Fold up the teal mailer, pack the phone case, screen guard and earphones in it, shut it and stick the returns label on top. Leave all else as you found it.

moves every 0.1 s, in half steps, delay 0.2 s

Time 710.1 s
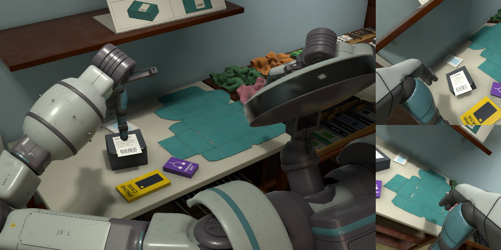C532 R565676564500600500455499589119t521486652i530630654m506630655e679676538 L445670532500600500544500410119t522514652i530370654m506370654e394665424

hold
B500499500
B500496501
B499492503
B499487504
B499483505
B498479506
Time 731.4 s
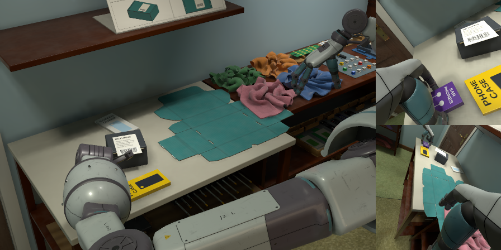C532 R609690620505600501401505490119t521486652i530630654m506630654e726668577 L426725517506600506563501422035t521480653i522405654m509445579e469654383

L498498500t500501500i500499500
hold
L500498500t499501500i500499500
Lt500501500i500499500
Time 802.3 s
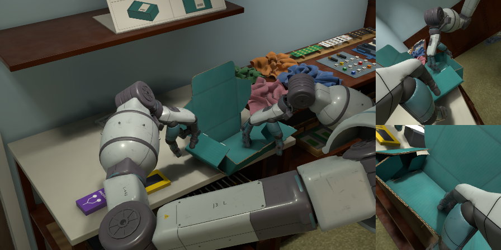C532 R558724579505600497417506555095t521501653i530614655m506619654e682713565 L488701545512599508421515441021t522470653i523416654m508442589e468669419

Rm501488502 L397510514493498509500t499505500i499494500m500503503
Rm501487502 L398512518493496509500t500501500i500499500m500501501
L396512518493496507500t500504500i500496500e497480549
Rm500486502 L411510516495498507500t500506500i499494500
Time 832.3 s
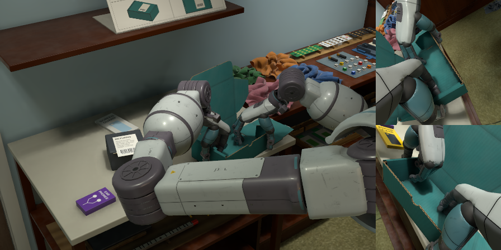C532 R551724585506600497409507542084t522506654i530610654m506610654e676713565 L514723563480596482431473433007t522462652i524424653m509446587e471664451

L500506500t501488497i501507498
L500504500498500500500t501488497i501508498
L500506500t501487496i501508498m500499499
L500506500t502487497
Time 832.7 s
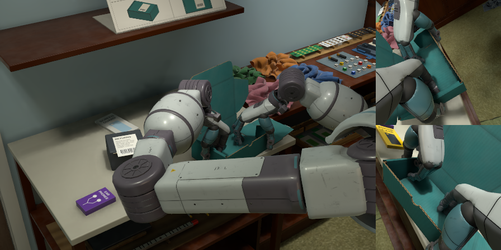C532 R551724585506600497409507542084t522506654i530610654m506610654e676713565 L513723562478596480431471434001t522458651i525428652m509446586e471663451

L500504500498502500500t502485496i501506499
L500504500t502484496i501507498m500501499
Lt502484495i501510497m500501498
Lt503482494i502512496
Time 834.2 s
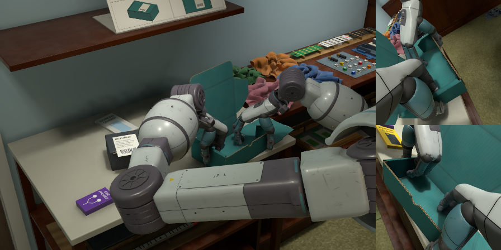C532 R551724585506600497409506541084t522506654i530611654m506610654e676714565 L513722562491599493427488432002t522459653i525433652m508440585e470667442

L481508497523498475500t503486496i500499500m500502499e501524445
L483524496t500486496i500504499m500502499
L486532498t500486497i500505499
Rt500496500i500504501m499504501 Lt500487497i500504499m500503499
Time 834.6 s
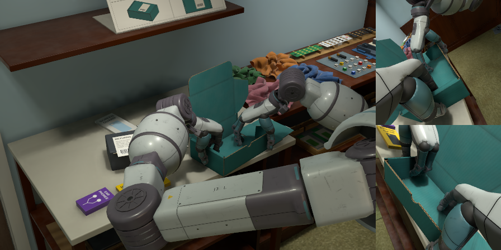C532 R551724585506600497409507541085t522506654i530611654m507611654e676713565 L512722562503600505427506432009t522462654i525429653m508436586e470670434

hold
Rt500498500i500501500m499501501
Rt500498500i499503500m499503501 Li500501500
Ri499503500m498502501 Lt500488497
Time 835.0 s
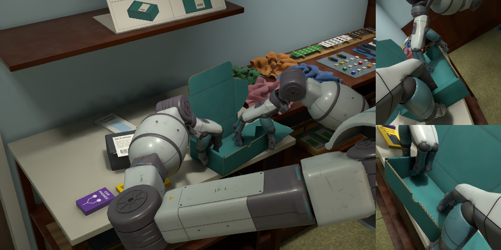C532 R552724585506600496409507541090t522503654i530613655m507614654e676713565 L512722562503600506427506432008t522462654i525431653m508436585e470671434

Ri499504500m498503501
Rm498503501
Ri499505499 L488526498t501482495i501507497m500504501
L488520498t503470489i504518492m500505501
L488514498t504460483i505528486m500504501
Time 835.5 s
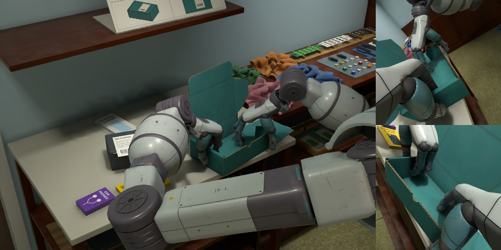C532 R552724585506600496409507541092t522501654i530613655m506614654e676713565 L512722562503600506427506432009t522462654i525430653m508436586e470671434

Rm498504502 Lm500504500
Ri500506500 L488514500t505460483i503521489
Ri500506499
hold
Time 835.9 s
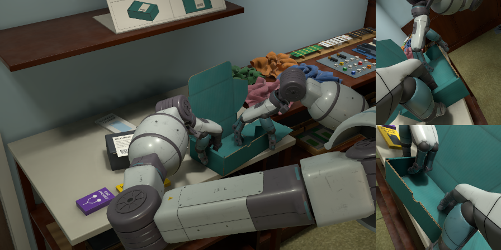C532 R552724585506600496409507541093t522501654i529614654m506614654e676713565 L512722562503600505427506432004t522460653i527437650m508435586e469671434

Ri500501500
Ri500497501m498505503 L488516500
Ri500496501m497505503 L488524500
L488528500
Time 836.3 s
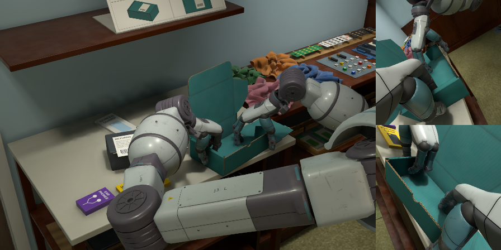C532 R552724585506600497409507541095t522501654i530619654m506614654e676713565 L512722562503600505427506432003t522460653i526437650m508435586e470671434

Rm497506502
L488528500
hold
hold
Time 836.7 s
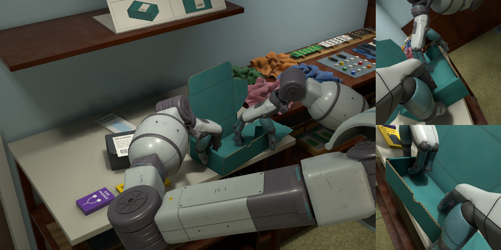C532 R552723584506600497409507541093t522501654i529615655m506614655e676713565 L512722562503600506427506432003t522460653i526437650m508435586e470671434

L488532500t504463485i504518491m501504499
Rm497506502 L488534500t503468488i502514494
L488536500t503472490i502510495
Lt502474492i501508497m500504499
Lt502476492i501506497
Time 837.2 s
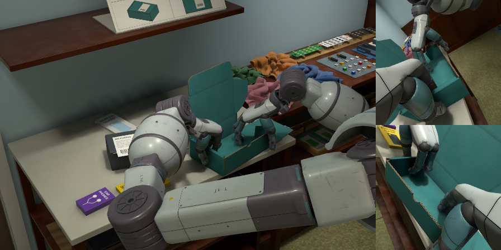C532 R552723584506600497409507541093t522501654i529615655m506615655e676713565 L512722562503600505427506432004t522461653i526437651m508435586e470671434

Lt502478493i501505498
Li501504498
Lt502479494i501504499
Rm497506502
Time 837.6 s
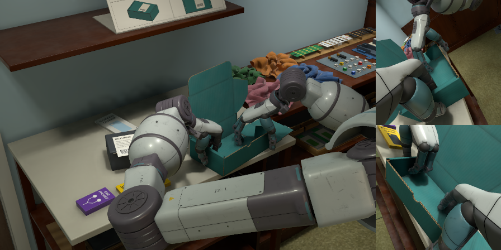C532 R552723584506600497409507541093t522501654i529615655m506615655e676713565 L512722562503600506427506432004t522461653i526437651m508435586e470671434

Rm497507501 Lt501480494i500503499
hold
hold
L488538500t501483495i500501499
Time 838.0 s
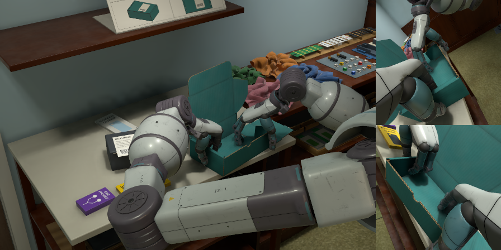C532 R552723584506600497409507541094t522501654i529615655m506615654e676713565 L512722562503600506427506432005t522461653i526436651m508435586e470671434

Lt501487497i500501500m500502500
Lt500496499i500501500m500501500
L488538500t500501500i500501500m500500501
Li500500499
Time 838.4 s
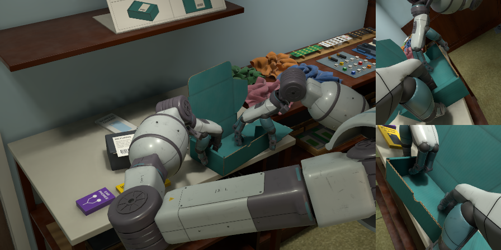C532 R552724584506600497409507541094t522501654i529615655m506615654e676713565 L512723562503600506427506432006t522461653i525435651m508434586e470671434

Rm497507502
Lm500502500
Li500499501m500504501
Rm497508502 Li500499501
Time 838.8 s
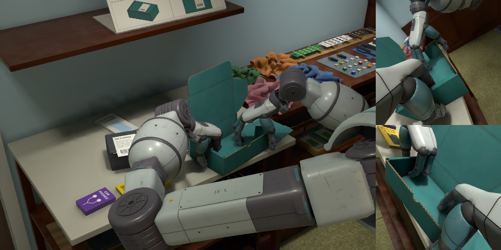C532 R552724585506600497409507541093t522501654i530615655m506614654e676713565 L512725562504600506427507432009t521464654i526435651m508433587e470672434

Lt500498500m500505501
Ri501500499 L490514497m500504500
L492500499501500494500t501497499m500505500
L494486499503502494500
Ri500501500m497509502 L492474499t501496499m501506500
L492468499505500493500t500496499i498491503m501512505
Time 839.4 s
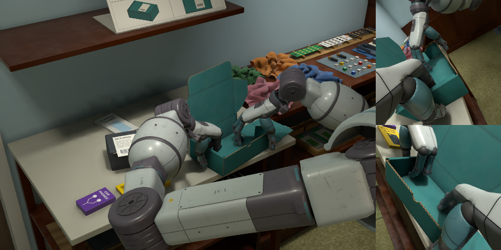C532 R551724585506600497409507541092t522501654i530614654m506614654e676713565 L512724562505600506426507433009t522464654i526434652m508435588e470672434

Rm497510502 L490476497507498491500t500494499i499494502m501510504e495494480
Rm497510502 L489490495509498489500t500485496i500504499m500505501e496500474
Rm497511502 L487500496510500486500t502475492i503519493m500501496
L492504497510500486500t503474491i504522491m500501496
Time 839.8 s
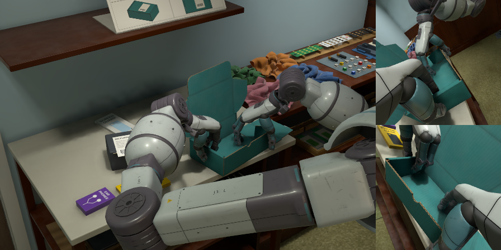C532 R551724585506600497409507541093t522501654i530615654m506614654e676713565 L511718561509599510427513433001t522459652i524429654m509446593e469671431

Rm497511502 L492504499509500489500t504468486i506529485m500500496
L492502499507500491500m500500496
Rm497512502 Lt504469486i506531484m500500496
L494502501502500498500m500500496
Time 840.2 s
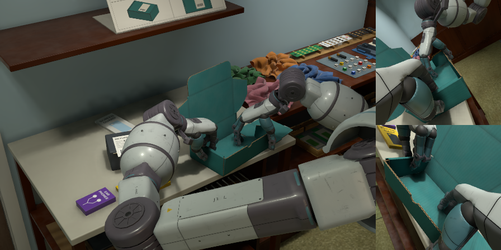C532 R551723585506600497409507541093t522501654i530615654m506614654e676713565 L510718561517597516428523434000t522454651i525430653m508445587e470674426

Lt504470487i506532484m500500496
Lm500500496
L496502503
Rm497512502 Li506533483m500500497
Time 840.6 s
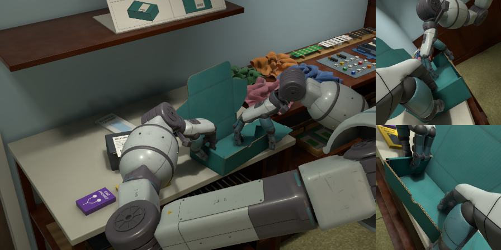C532 R552723585506600497409507541093t522501654i530615654m506614654e676713565 L510718561518597517429524434000t522453651i525430654m509445583e470674426

hold
Rm496513502 Lm500499498
Rm496513501 Lt504473489i506530486
L496510503t503479492i505524489m500499499
L496520503t502483494i504521492
L496528503t502485495i503519493
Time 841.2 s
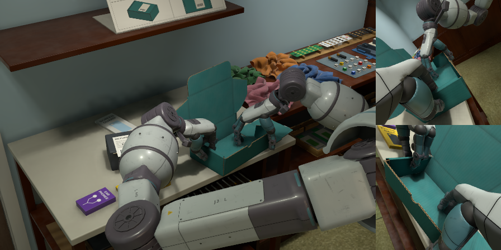C532 R552723584506600497409507541093t522501654i530615654m506614655e676713565 L510718560518597517429525434000t522453651i524430654m509444579e470674426

Rm497513501 L496536503t502488496i503517494
L499540504t502490497i503516494
Rm497512501 L499540504t502490497i503515494
Lt501490497i502514495
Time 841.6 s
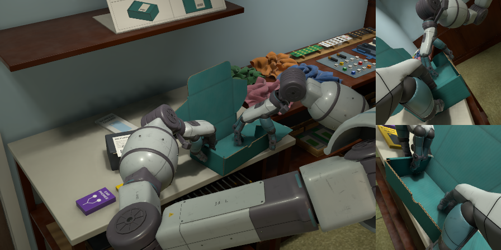C532 R552723584506600497409507541094t522501654i530615654m505615655e676713565 L510720560518597518429525434000t522452651i524429654m509444578e470676425

L499534504t501490497
Lt501491497i502513495
hold
Rm498511501
hold
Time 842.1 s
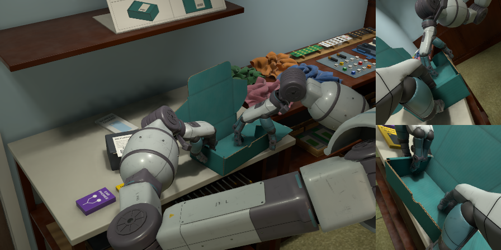C532 R552723584506600497409507541094t522501654i530615654m505616654e676713565 L510720560518597518429525435000t522453651i524428654m509443578e471676425

hold
Rm498510501
R499524508 L499528504t502482494i504521492m500501502
R499516508 L499520504t504471487i506532485
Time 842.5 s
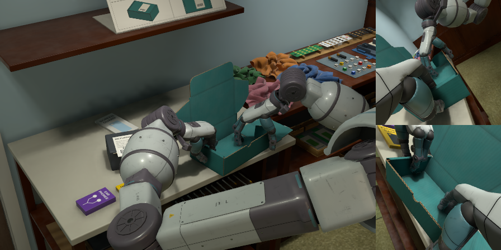C532 R552723584506600497409507541094t522501654i530615654m506616654e676713565 L510720561517597518429525435000t522453651i525429654m509443578e471676425

R499508506 L498512502498502498500t504470487i506533484
R502500502495504493500 L500508502498504498500m500500501
R505498495495506495500m498507501 L502504500498508498500
R505500491497506496500m499503500 L506504499498512500500
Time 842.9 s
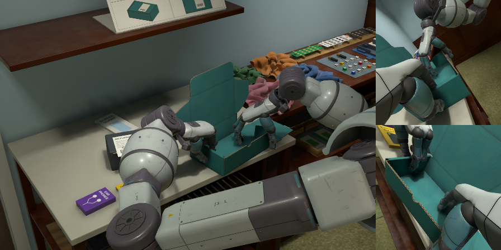C532 R552723584508600496410509542097t522501654i530615654m505621655e675713566 L510720561518597518428525435000t522452651i525429654m509444578e470676425

R510502484498510498500m500499500 L508504497498514500500t504470486e500496514
R517502475500514498500m501497500 L509504495498514500500
R522502469500516498500m501495500 L509504495500514500500
R522502467500516498500m501494500 L507504495500514498500
